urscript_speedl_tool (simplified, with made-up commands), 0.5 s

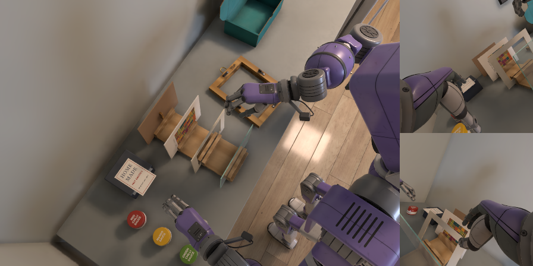R 94 775 353, -51 85 -13, -86 -50 14, 30, tips 15 25 124, 24 69 125, 6 69 125, -10 40 66. L -57 851 68, -30 91 29, 65 42 -64, 96, tips 15 12 123, 21 -106 124, 4 -106 125, -13 -107 122. Base. Camera 1806, -2 94 35, 100 2 0

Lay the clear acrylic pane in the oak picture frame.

right: speedl(in_tool([0.180, -0.034, 0.025, 0.61, 0.08, 0.80]), a=5)
right: rq_move(176)
right: set_thumb([0.000, 0.000, 0.000])
right: set_index([0.000, 0.000, 0.000])
right: set_middle([0.000, 0.000, 0.000])
right: set_ring([0.000, 0.000, 0.000])
left: speedl(in_tool([0.000, 0.000, 0.000, 0.00, 0.00, 0.00]), a=5)
left: rq_move(0)
left: set_thumb([0.000, 0.000, 0.000])
left: set_index([0.000, 0.000, 0.000])
left: set_middle([0.000, 0.000, 0.000])
left: set_ring([0.000, 0.000, 0.000])
set_base([0.000, 0.000, 0.000])
